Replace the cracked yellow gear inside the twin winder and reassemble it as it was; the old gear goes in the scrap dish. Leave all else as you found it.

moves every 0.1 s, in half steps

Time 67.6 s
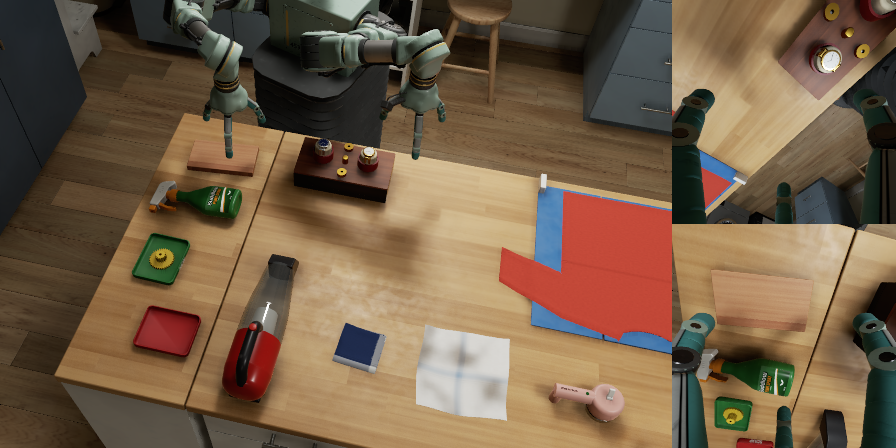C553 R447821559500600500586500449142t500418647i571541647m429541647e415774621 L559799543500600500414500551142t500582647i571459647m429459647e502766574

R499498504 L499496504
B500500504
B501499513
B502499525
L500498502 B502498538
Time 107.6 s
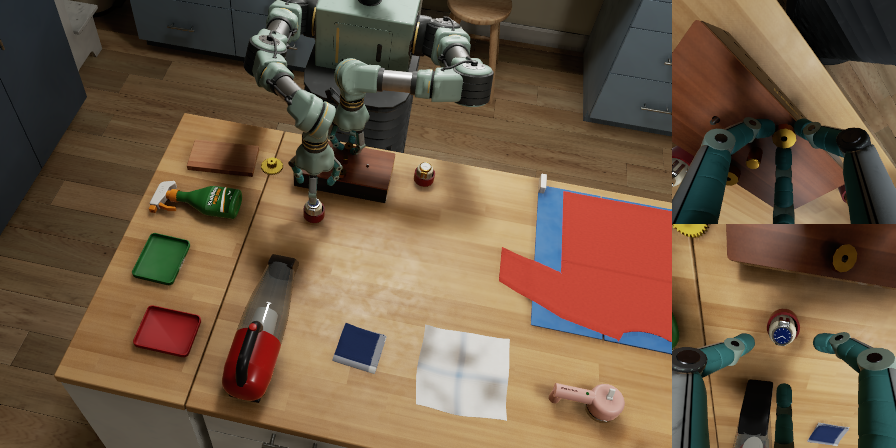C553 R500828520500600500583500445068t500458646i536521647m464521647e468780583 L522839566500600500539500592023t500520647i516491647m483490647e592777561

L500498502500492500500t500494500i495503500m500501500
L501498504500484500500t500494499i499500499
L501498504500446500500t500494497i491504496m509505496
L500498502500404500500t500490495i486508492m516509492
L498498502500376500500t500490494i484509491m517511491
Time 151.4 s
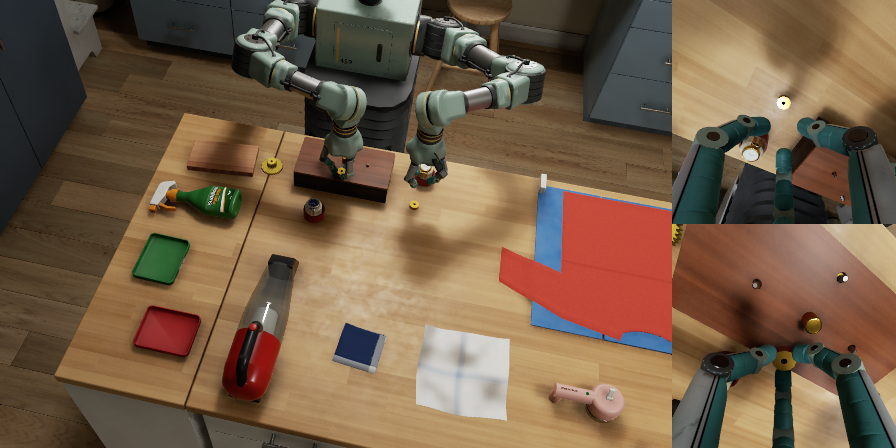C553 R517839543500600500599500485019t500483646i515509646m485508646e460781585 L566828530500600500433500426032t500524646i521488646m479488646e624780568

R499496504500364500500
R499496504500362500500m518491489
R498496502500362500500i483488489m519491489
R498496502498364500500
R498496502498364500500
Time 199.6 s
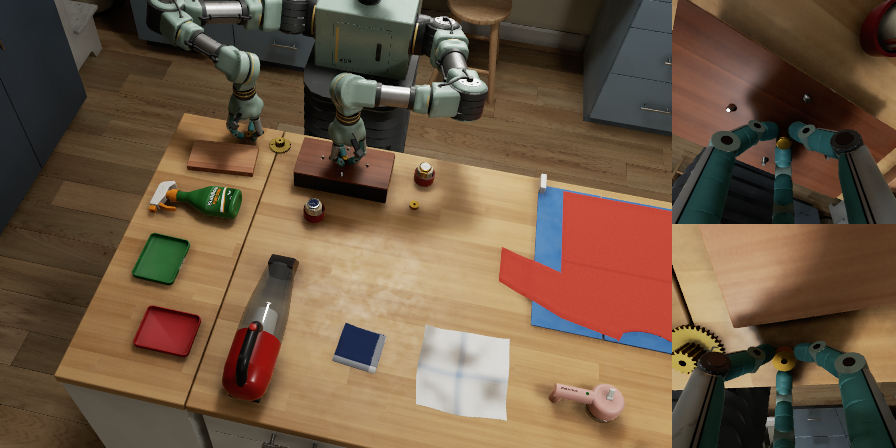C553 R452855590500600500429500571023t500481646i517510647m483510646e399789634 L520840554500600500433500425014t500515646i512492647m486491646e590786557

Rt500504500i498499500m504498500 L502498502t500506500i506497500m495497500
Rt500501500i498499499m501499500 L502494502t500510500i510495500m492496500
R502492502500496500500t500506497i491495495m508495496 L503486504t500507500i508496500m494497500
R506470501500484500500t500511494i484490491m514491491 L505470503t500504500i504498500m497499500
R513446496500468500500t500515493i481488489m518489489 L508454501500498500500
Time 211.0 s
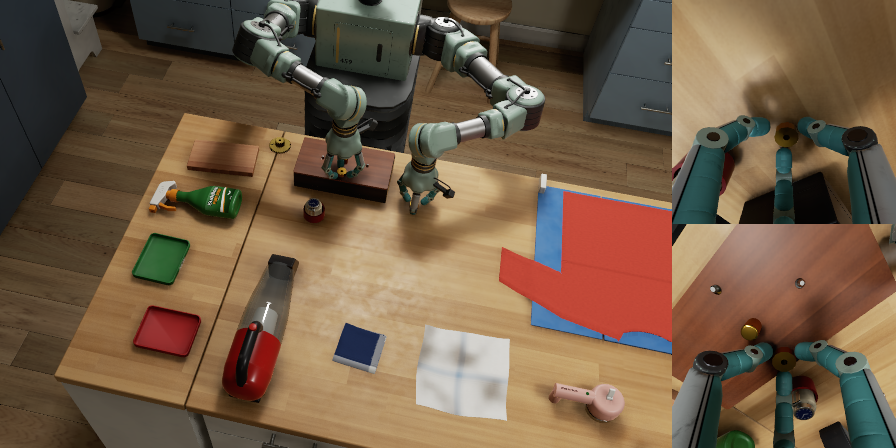C553 R517839543500600500511500401026t500479646i518510647m481511646e462773587 L566855531500600500477500403033t500525647i521487646m479488646e628798565

R498498502500508500500t500504501i495498500m504498501
R498498502500508500500t500504500i495498500m504498500
R499498504500508500500t500505500i499500500m504498500
R499498504500516500500t500502499i498499499m501499499
R498498502500554500500t500507497i491495495m508495496
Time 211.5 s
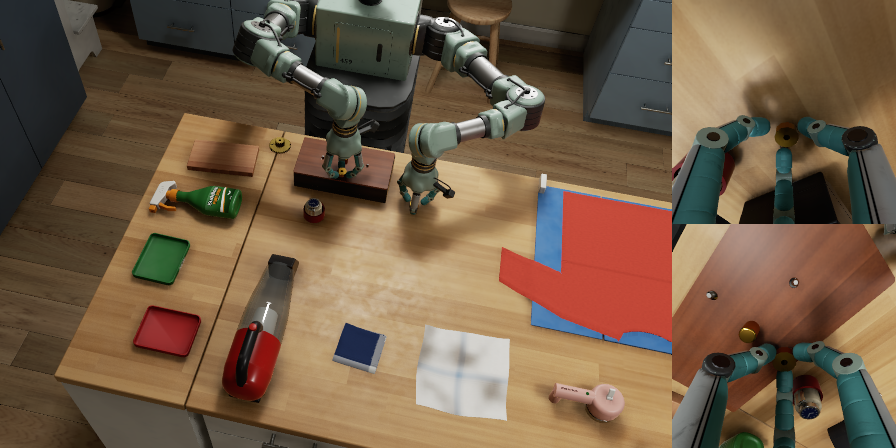C553 R517839543500600500502500400021t500482647i517509647m484510647e462773587 L566855531500600500477500403033t500525647i521487646m479488646e628798565

R498498502500596500500t500511494i484491491m514491492
R498498502500624500500
R498496502498634500500i485492493
R498496502498636500500t500512495i483491492m514490492e497516494
R499496504498638500500t500513493i482491490m516489490
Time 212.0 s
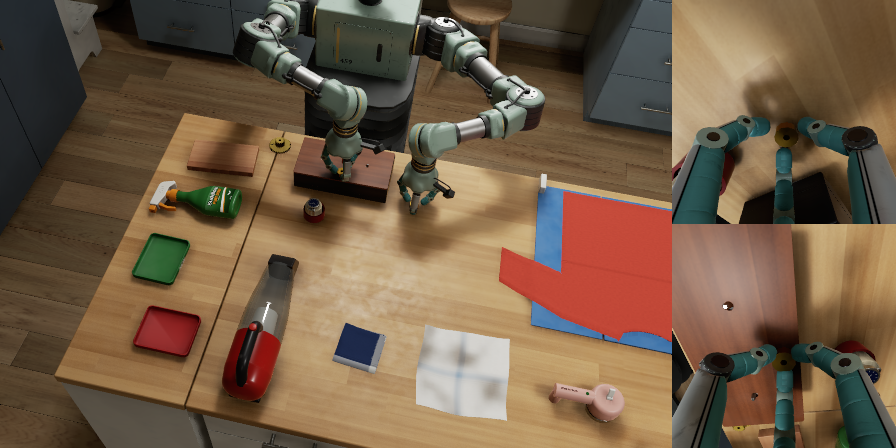C553 R517839543499600500419500441019t500483646i515508647m485510646e462774587 L566855531500600500477500403033t500525647i521487646m479488646e628798565

R497496505500638498500t500515493i480490488m518488489
R499496504500638498500
R499496504500636500500m517488489
R499496504500636500500
R499496504500636500500
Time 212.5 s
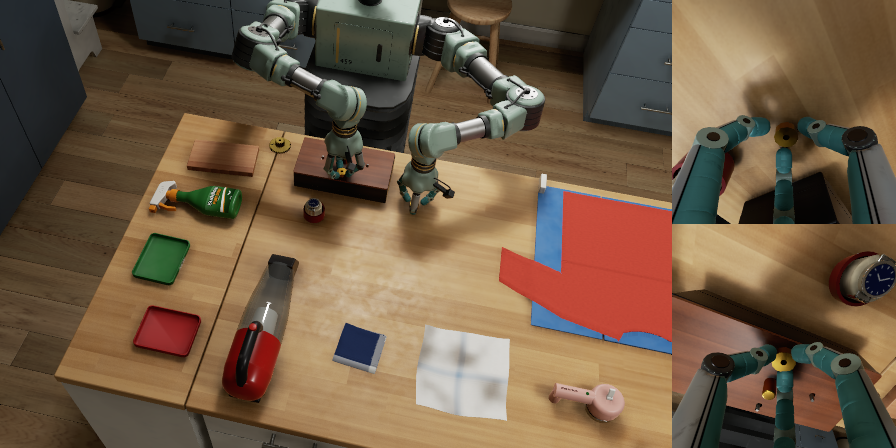C553 R517839543500600500405500533018t500483646i515509646m486509646e461776586 L566855531500600500477500403033t500525647i521487646m479488646e628798565

R499496504500638500500
R499496504500638500500
R498496502500638500500
R498496502498636500500
R498496502498636500500
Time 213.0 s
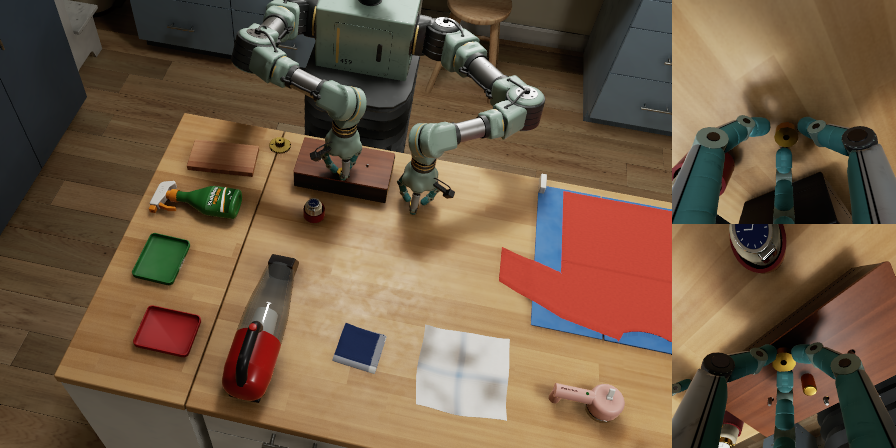C553 R517839543500600500493500600018t500483646i515509646m486509646e461777586 L566855531500600500477500403033t500525647i521487646m479488646e628798565

R498496502500636500500
R498496502500638500500m516487490
R498496502500638500500
R498496502498638500500
R498496502500636498500
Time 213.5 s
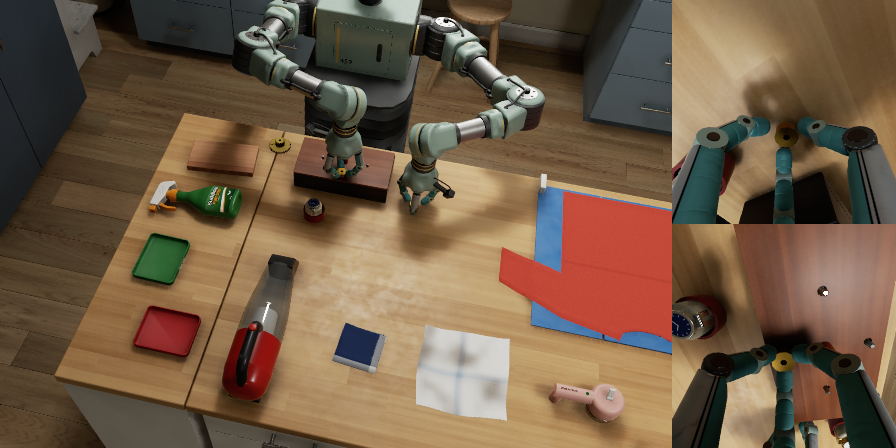C553 R517839543500600500578500563018t500483646i514509646m486509646e460779585 L566855531500600500477500403033t500525647i521487646m479488646e628798565

R498496502500636500500
R498496502500638500500
R498496502500638500500t500510495i487492493m511490493
R498496502498638500500t500512494i485490491m513489492
R496496503500628500500t500513494i483490490m515488491
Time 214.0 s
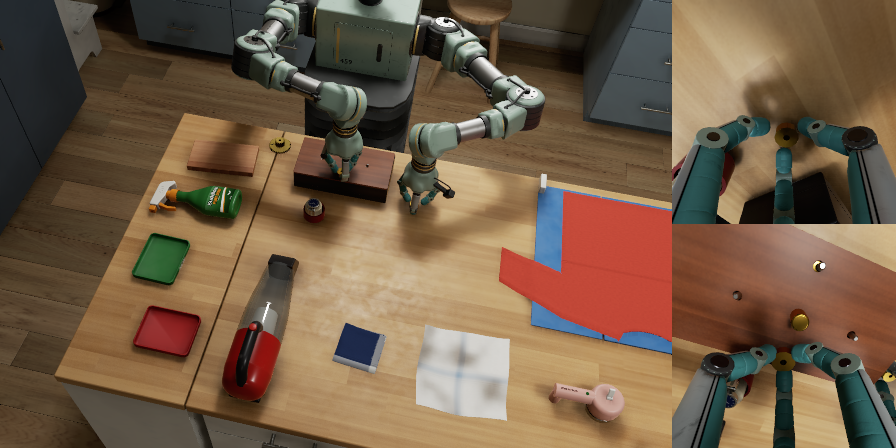C553 R517839543500600500588500452019t500483646i515508646m485509646e460782584 L566855531500600500477500403033t500525647i521487646m479488646e628798565

R496496503500590500500t500515492i481489488m517487489
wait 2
Ri481489489
hold
Rt500511495i485492492m512490493
R497496505498498500500t500504499i495497498m504497498
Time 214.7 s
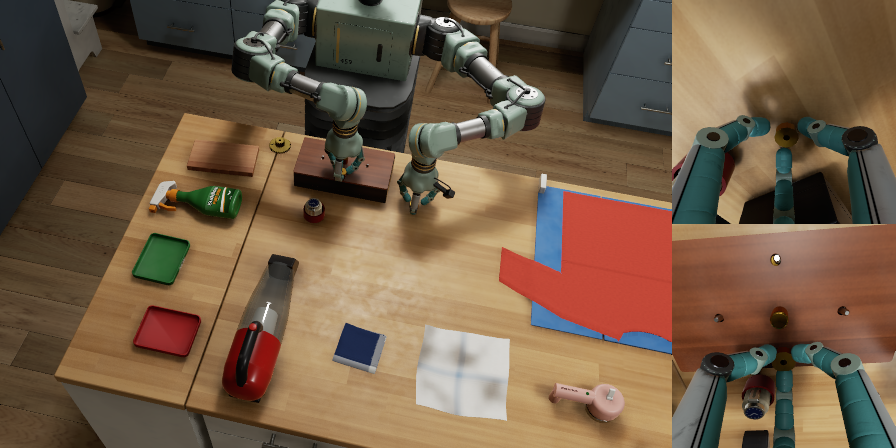C553 R517840543500600500571500429018t500483646i515508646m486509646e460783584 L566855531500600500477500403033t500525647i521487646m479488646e628798565

R497496505498488500500t500499500i501500500m499500500
R497494505500448500500t500498500i502501500m498501500
R498490502500404500500t500497499i502501499m498501499
R498490502500374500500t500496499i503501499m497502499
R501494504500366500500t500495500i504502499m496502500
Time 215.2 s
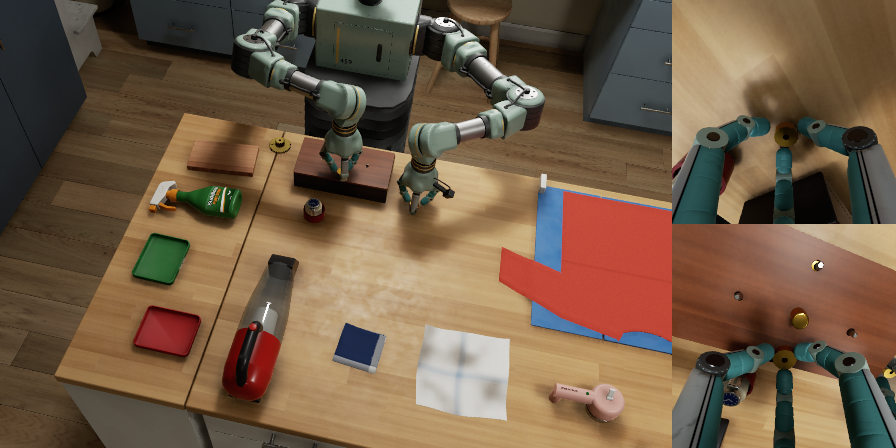C553 R517839543500600500592500460024t500480646i518510647m483510646e460781585 L566855531500600500477500403033t500525647i521487646m479488646e628798565

R499498504500364500500i503502500
R498498502500364500500
R498498502500362500500
R498498502500362500500m499500500
R499498504500364500500
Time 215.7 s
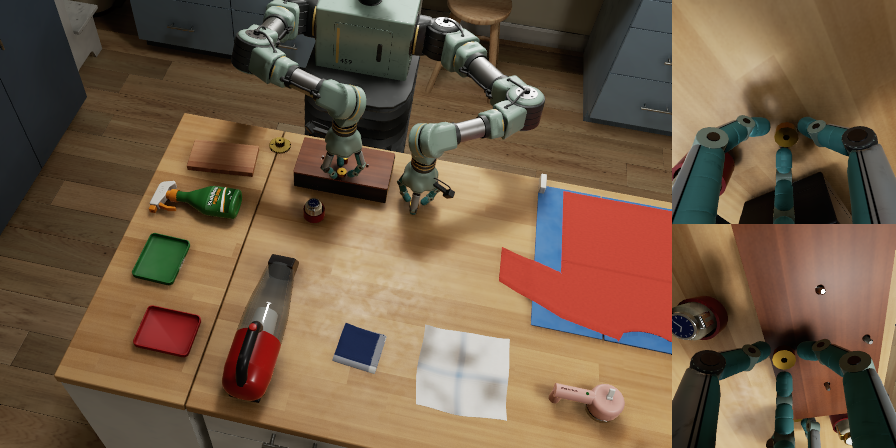C553 R517838543500600500573500569032t500476646i521512646m480512646e460778586 L566855531500600500477500403033t500525647i521487646m479488646e628798565

R498498502500364500500
R498496502500364500500
R499496504500364500500
R499498504498364500500
R499498504498364500500
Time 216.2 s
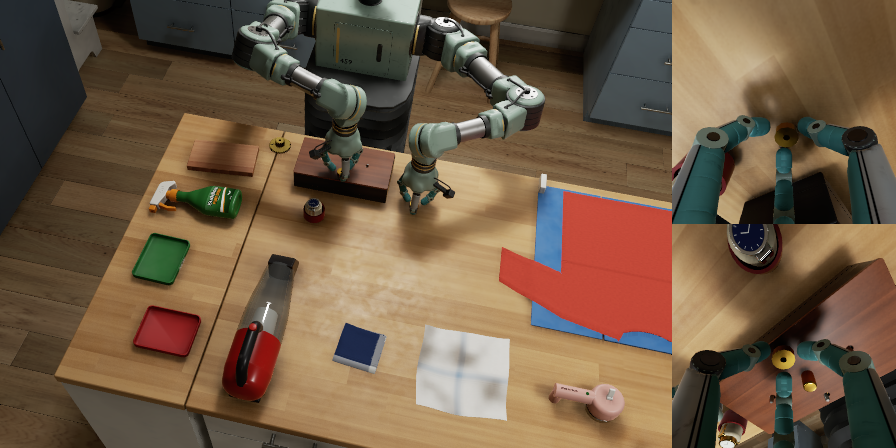C553 R517838543500600500486500599032t500476646i521512646m479512646e461776586 L566855531500600500477500403033t500525647i521487646m479488646e628798565

R498498502500364500500
R498496502500364500500
R498498502500362500500
R498498502500362500500
R499498504500364500500
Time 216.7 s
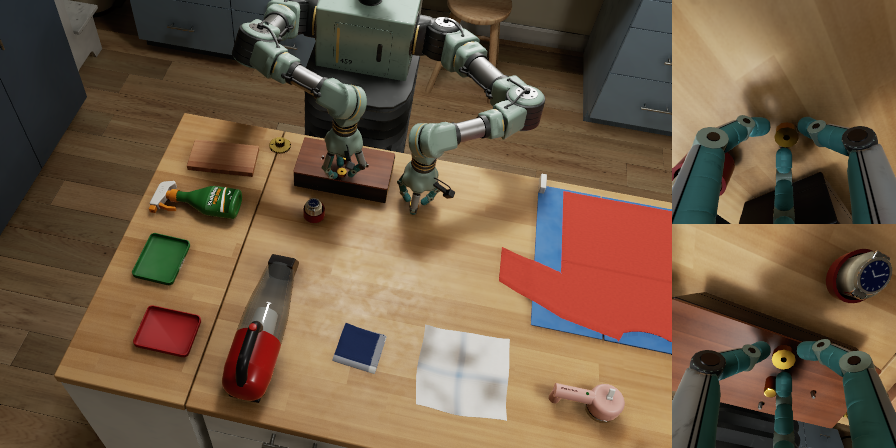C553 R517839543500600500403500526032t500476646i521512646m479512646e462774587 L566855531500600500477500403033t500525647i521487646m479488646e628798565

R498498502500364500500
R498498502500364500500
R498498502500364500500
R499496504500364500500
R499498504500364500500
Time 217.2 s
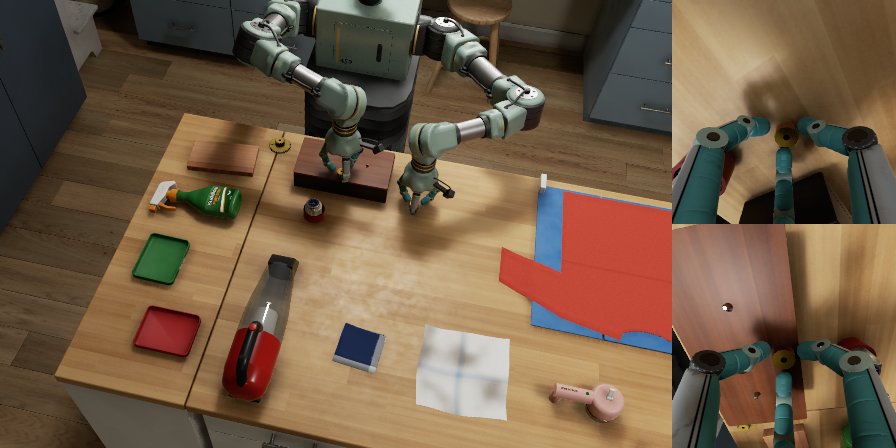C553 R517839543500600500430500428032t500476646i521512646m479512646e462774587 L566855531500600500477500403033t500525647i521487646m479488646e628798565

R498500502500364500500
R498504502500370500500
R498502502500410500500
R499500504500456500500
R499498504500488500500
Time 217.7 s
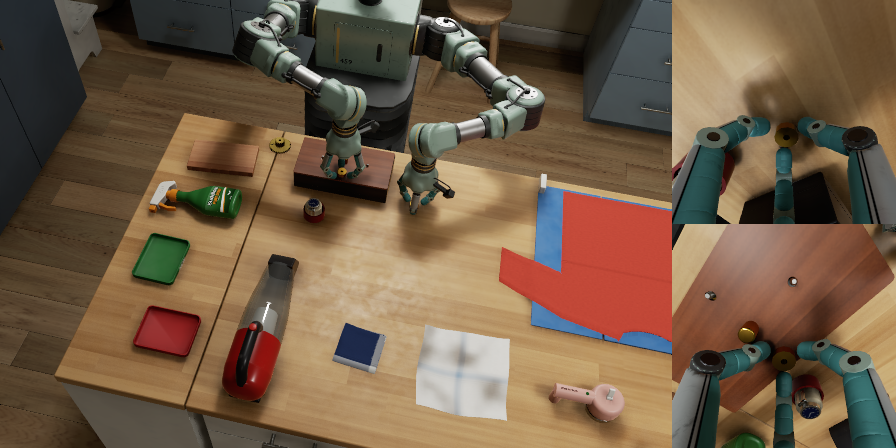C553 R517839543500600500505500400032t500476646i521512646m479512646e462773587 L566855531500600500477500403033t500525647i521487646m479488646e628798565

hold
R498498502
Rt500504500i497498500m503498500
R498498502500504500500
R498498502500506500500t500504500i496498500m504498500
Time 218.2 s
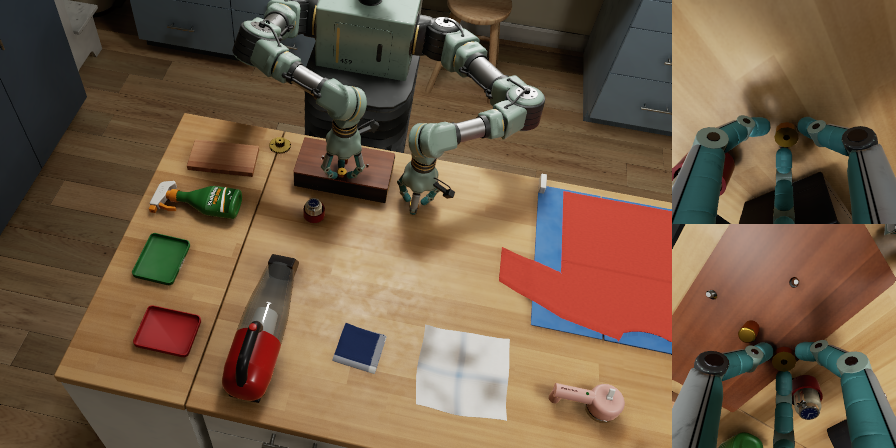C553 R517839543500600500504500400027t500479646i518511646m481511646e462773587 L566855531500600500477500403033t500525647i521487646m479488646e628798565

R498498502500508500500t500504500i496498500m504498500
R499498504500508500500t500504500i496498500m504498500
R499498504500508500500t500504500i499499500m504498500
R499498504500516500500t500502499i497498499m503498499
R498498502500552500500t500507496i489494494m510494494
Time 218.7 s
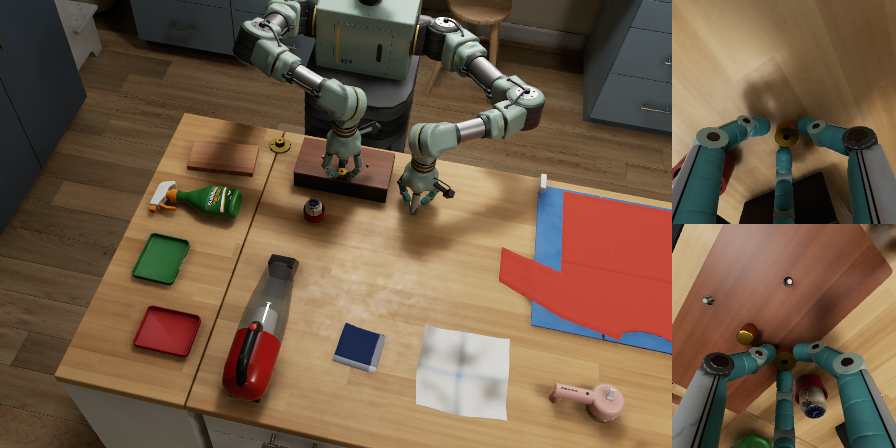C553 R517839543500600500495500400021t500482647i517509647m485510647e462773587 L566855531500600500477500403033t500525647i521487646m479488646e628798565

R498498502500594500500t500510495i485492492m513491492
R498498502498624500500i486493493
R499496504498634500500m511492494
R499496504498636498500m512491493e497514494
R499496504500634498500t500511495i485492492m513490492
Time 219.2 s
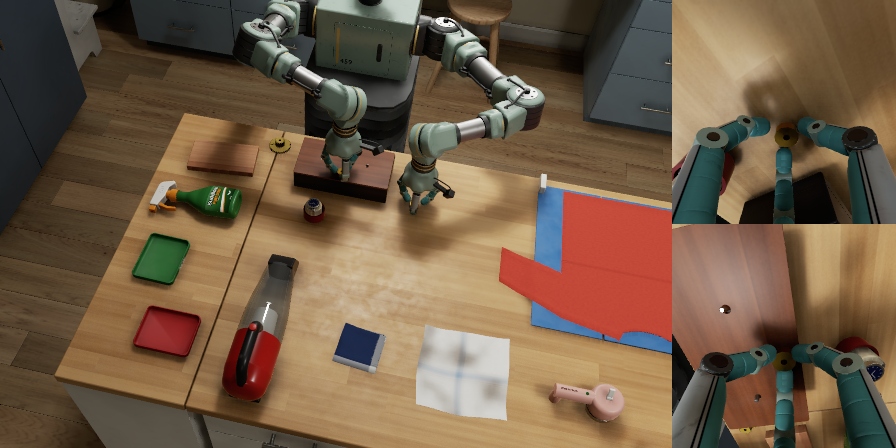C553 R517840543499600500422500438019t500483646i515509646m486509646e462774587 L566855531500600500477500403033t500525647i521487646m479488646e628798565

R498496502500634498500t500513493i483491490m515489490
R498496502500636500500i482490490m516488490
R499496504500636500500
R499496504500636500500
R498496502500634500500
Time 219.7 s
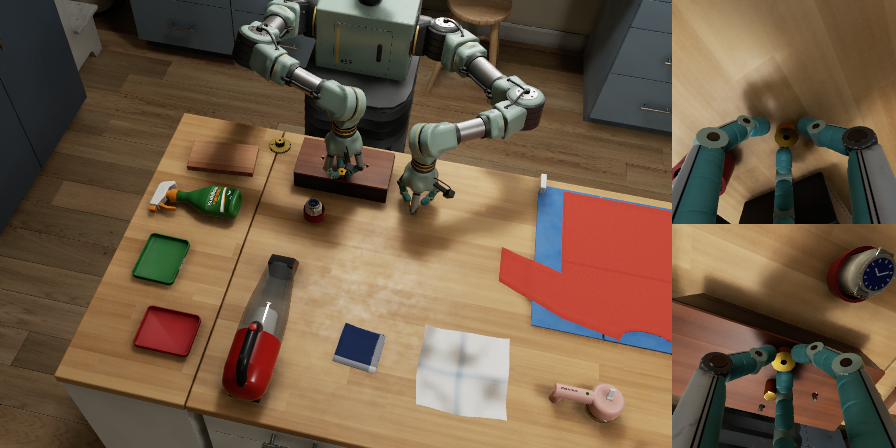C553 R517840543500600500407500537018t500483646i515509646m486509646e461776586 L566855531500600500477500403033t500525647i521487646m479488646e628798565

R498496502500636500500
R498496502498636500500
R498496502498636500500t500511495i486492492m513490492
R498496502500634500500t500513494i484491491m515489491
R498496502500636500500i483490490m515488490
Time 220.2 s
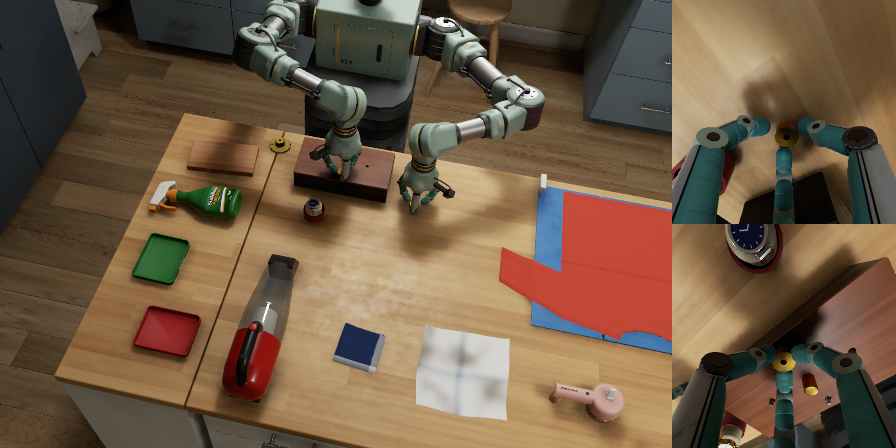C553 R517840543500600500496500600018t500483646i515509646m486509646e461777586 L566855531500600500477500403033t500525647i521487646m479488646e628798565

R498496502500636500500
R498496502500636500500e497516494
R498496502500634500500
R498496502500636500500
R496496503498636500500
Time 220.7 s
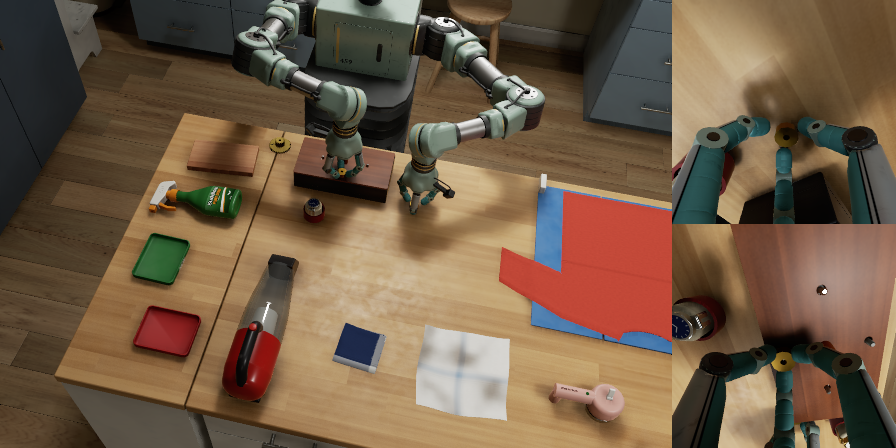C553 R517840543500600500585500552018t500483646i515508646m486509646e460779585 L566855531500600500477500403033t500525647i521487646m479488646e628798565

R496496503498636500500
R496496503500634500500
R496496503500636500500
R496496503500636500500
R497496505500628500500
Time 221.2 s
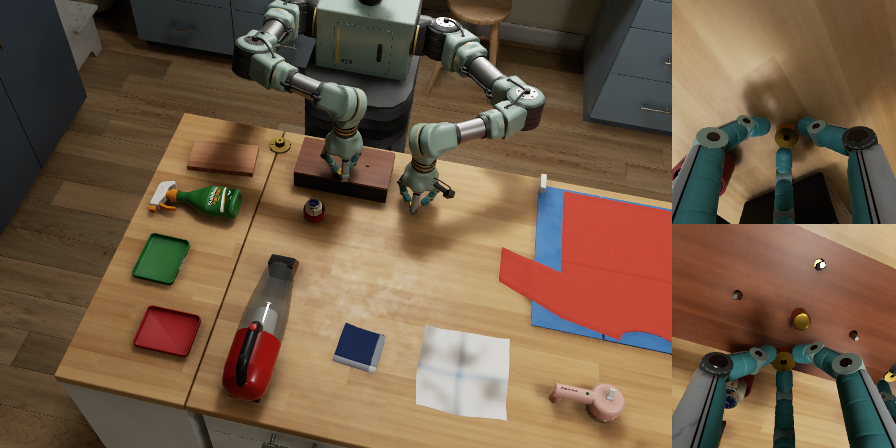C553 R517840543499600500588501452018t500483646i515508646m486509646e460782584 L566855531500600500477500403033t500525647i521487646m479488646e628798565

R497496505500588498500
R497496505500544500500
hold
hold
hold
R497496505500496500500t500507497i491495496m508493496
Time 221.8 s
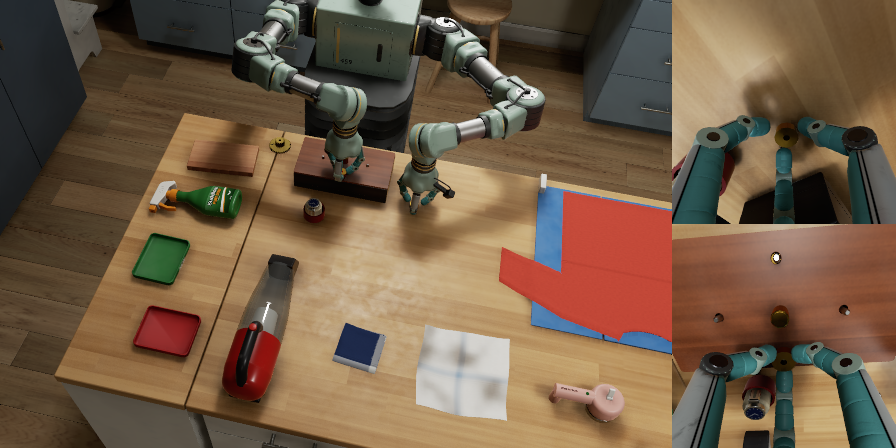C553 R517840543500600500570501429018t500483646i515509646m486509646e460783584 L566855531500600500477500403033t500525647i521487646m479488646e628798565

R497496505500486500500t500499500i499500500m501500500
R497492505500448500500t500498500i501501500m499501500
R499490504500406500500t500497500i502501500m498501500
R499492504500378500500t500496500i503500499m497501499
R499496504500368500500i502500499
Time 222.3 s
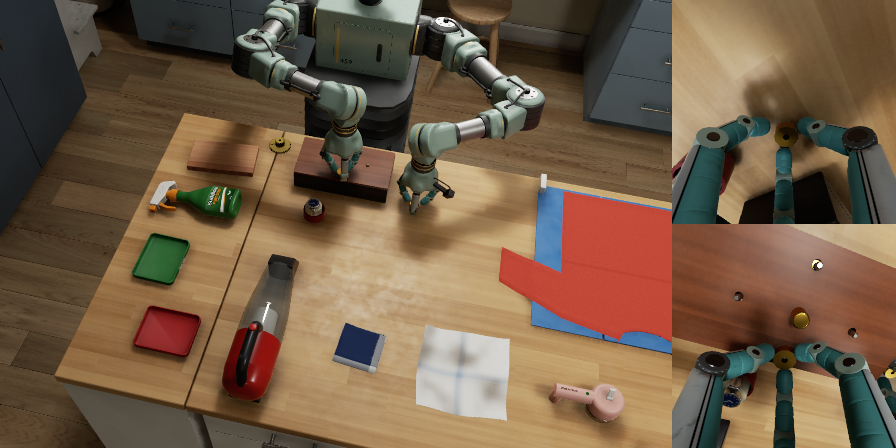C553 R517839543500600500595501468025t500479646i517511646m483510646e460781585 L566855531500600500477500403033t500525647i521487646m479488646e628798565

R498498502500366500500m498501500
R500498502500366500500m499501500
R500498502500368500500t500499500i502501500m499501500
R499498504500368500500m498501500
R498496502500366500500t500499501i502501501m498501501
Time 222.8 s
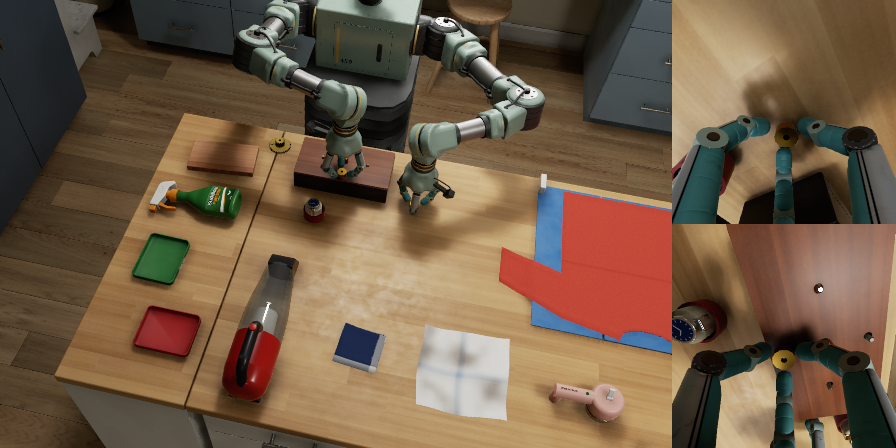C553 R517839543500600500576500565030t500477646i520512646m481512646e461778585 L566855531500600500477500403033t500525647i521487646m479488646e628798565

R498496502500366500500t500499501
R498496502500366500500
R499498504500368500500
R499498504500368500500
R498498502500368500500
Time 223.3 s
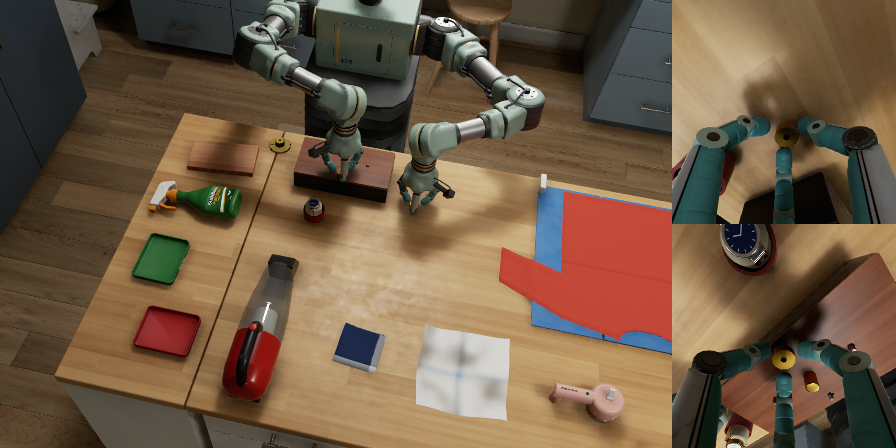C553 R517839543500600500482500598033t500476647i521512647m479512647e461776586 L566855531500600500477500403033t500525647i521487646m479488646e628798565

R498498502500366500500
R498498502500366500500
R499498504500366500500
R499496504500368500500
R499496504500368500500
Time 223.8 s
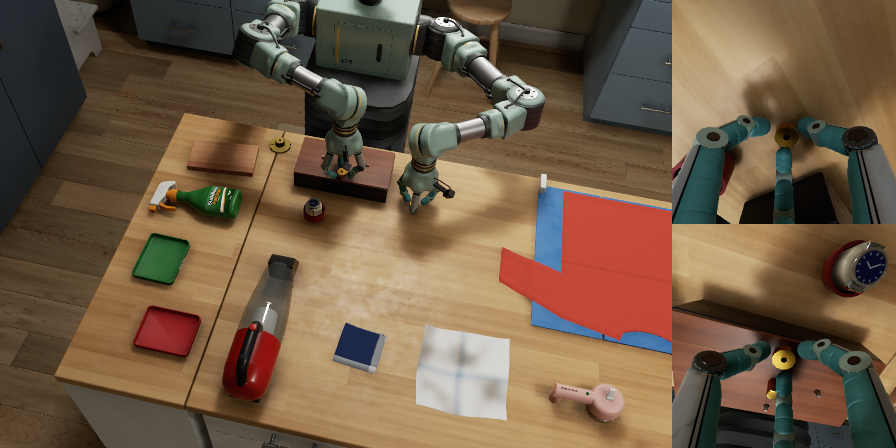C553 R517839543500600500406500534033t500476647i521512647m479512647e462775587 L566855531500600500477500403033t500525647i521487646m479488646e628798565

R498498502500366500500
R498498502500366500500
R498498502500366500500
R498498502500368500500
R498498502500368500500
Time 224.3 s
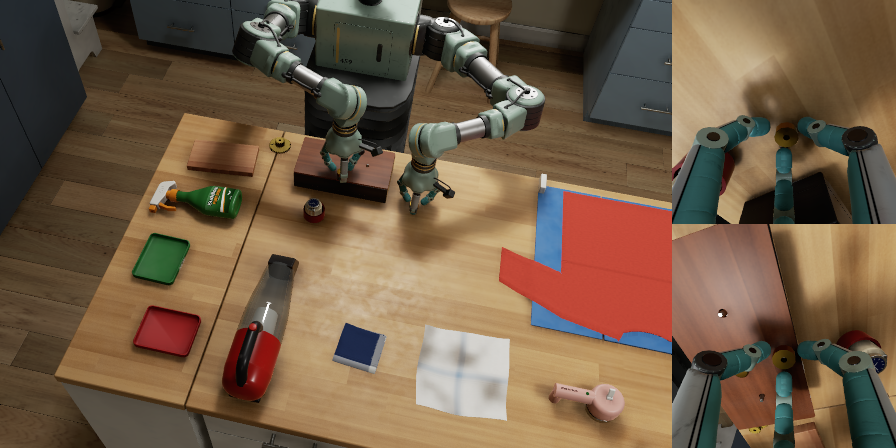C553 R517839543500600500423500436033t500476647i521512647m479512647e462774587 L566855531500600500477500403033t500525647i521487646m479488646e628798565

R499500504500368500500
R499502504500374500500
R499504504500412500500
R498502502500456500500
hold
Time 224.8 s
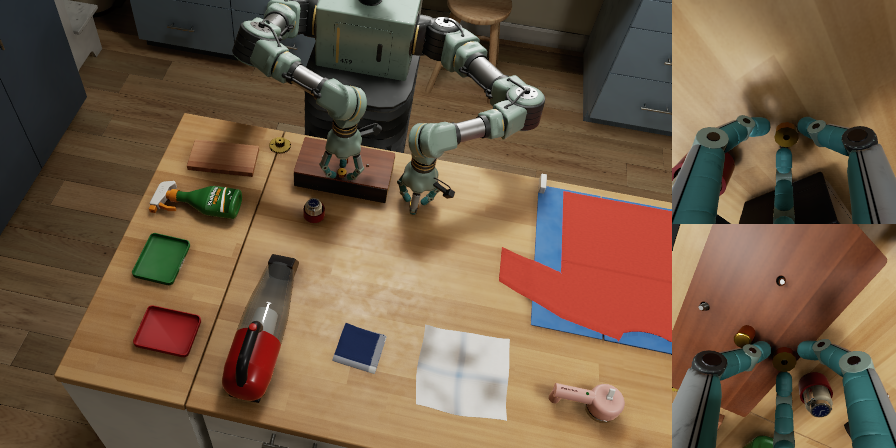C553 R517840544500600500491500400033t500476647i521512647m479512647e462774587 L566855531500600500477500403033t500525647i521487646m479488646e628798565

hold
hold
R498496502500504500500t500506500i495497500m504497500
R498496502500506500500
R498496502500508500500t500506500i495497500m505497500
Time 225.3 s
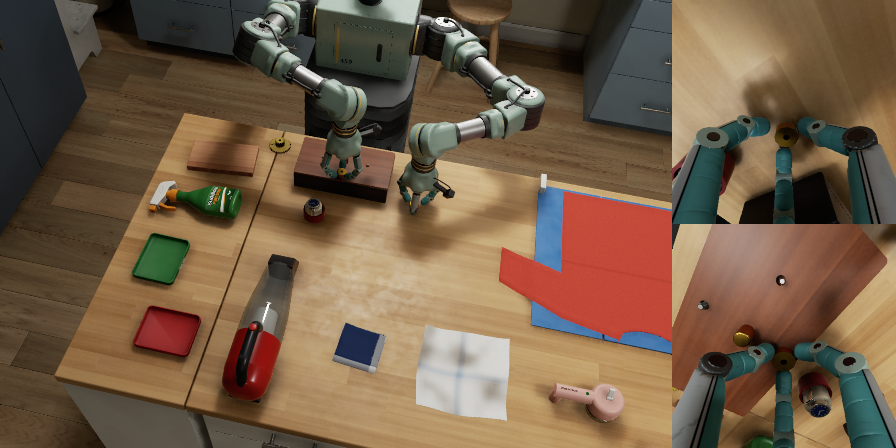C553 R517840543500600500490500400025t500480647i518511647m482510647e462774587 L566855531500600500477500403033t500525647i521487646m479488646e628798565

R497498505500508500500t500506500i495497500m505497500
R497498505500510500500t500501500i495497500m502499500
R498498502500516500500t500504498i496498498m504498498
R498498502500550500500t500509495i489494493m511493494
R498498502500588500500t500513493i484491490m515490491
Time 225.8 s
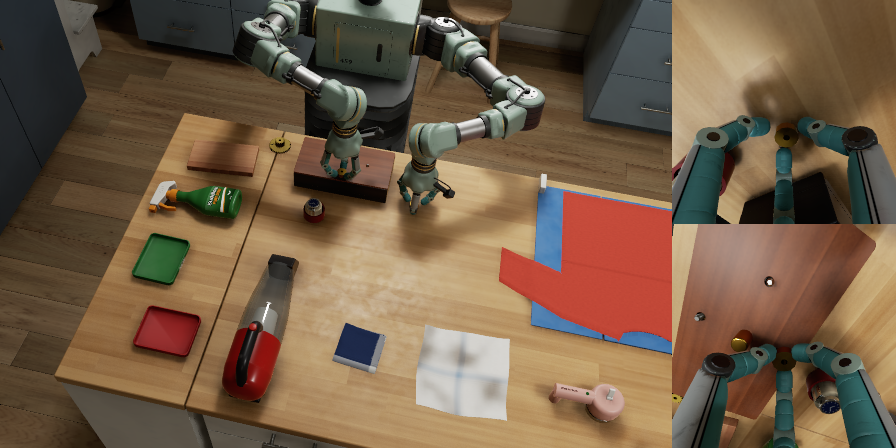C553 R517840543500600500470500405019t500483647i515509647m485509647e462774587 L566855531500600500477500403033t500525647i521487646m479488646e628798565

R498498502498616500500t500512494i486492492m513491492
R498496502498626500500t500511495i486493493
R498496502498628498500e497514494
R498496502500628498500t500513494i484492491m514491492
R498496502500628498500i483491491m515491492
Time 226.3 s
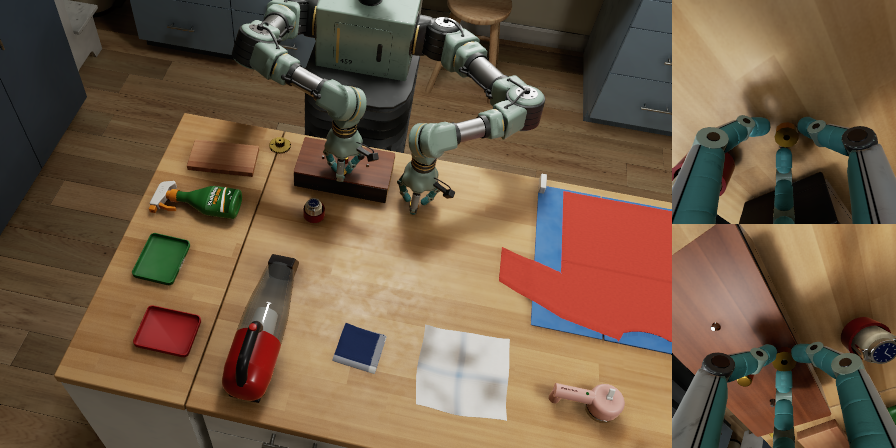C553 R517840543500600500404500471019t500483646i515509646m485509646e461775587 L566855531500600500477500403033t500525647i521487646m479488646e628798565

R498496502500628500500t500514493i483491490m516490490
R498496502500628500500t500515493i482490490m517489490
R498496502500628500500t500516492i481490489m518489489
R496496503500628500500
R496496503498628500500
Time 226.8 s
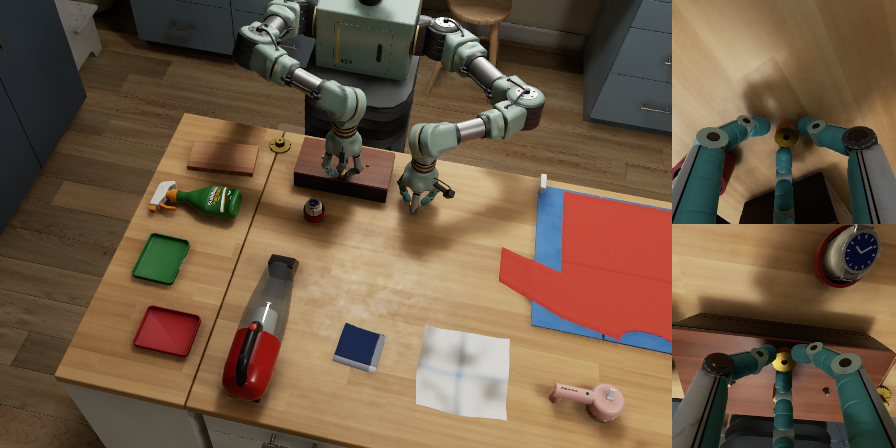C553 R517840543500600500424500565018t500483646i515509646m485509646e461776586 L566855531500600500477500403033t500525647i521487646m479488646e628798565

R496496503498628500500
R496496503500628500500
R497496505500628500500
R497496505500626500500
R497496505500612500500
